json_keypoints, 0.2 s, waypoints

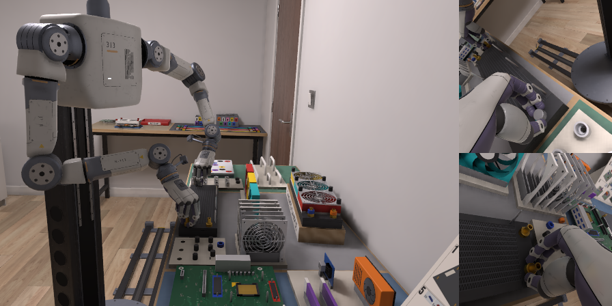R 393 -31 845, 0 0 -100, 98 -18 0, 11, tips 14 33 124, 24 60 125, 7 60 125, -10 42 56, -22 42 51. L 248 337 845, 0 0 -100, -9 100 0, 11, tips 15 -34 124, 24 -61 125, 5 -59 125, -10 -43 55, -22 -42 51. Base. Camera 888 -906 1299, -37 90 -22, 92 39 3
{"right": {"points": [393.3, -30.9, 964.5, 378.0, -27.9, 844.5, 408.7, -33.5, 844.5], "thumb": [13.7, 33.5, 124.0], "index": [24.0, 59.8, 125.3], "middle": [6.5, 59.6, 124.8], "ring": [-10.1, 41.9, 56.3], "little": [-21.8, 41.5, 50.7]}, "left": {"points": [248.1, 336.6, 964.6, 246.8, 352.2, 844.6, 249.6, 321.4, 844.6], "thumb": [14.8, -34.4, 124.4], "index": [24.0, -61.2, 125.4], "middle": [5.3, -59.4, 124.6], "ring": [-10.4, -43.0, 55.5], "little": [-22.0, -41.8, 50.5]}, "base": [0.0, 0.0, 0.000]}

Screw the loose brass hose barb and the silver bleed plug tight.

{"right": {"points": [393.3, -30.6, 964.5, 383.5, -28.8, 844.5, 403.2, -32.4, 844.6], "thumb": [18.1, 54.3, 116.2], "index": [21.7, 49.4, 121.5], "middle": [6.0, 50.9, 120.9], "ring": [-10.5, 41.4, 57.0], "little": [-21.3, 41.1, 50.9]}, "left": {"points": [247.0, 336.3, 964.6, 246.3, 346.6, 844.7, 248.0, 326.5, 844.6], "thumb": [17.0, -56.5, 115.9], "index": [22.3, -49.3, 121.5], "middle": [5.4, -50.6, 120.5], "ring": [-10.2, -42.6, 55.6], "little": [-21.5, -41.4, 50.6]}}
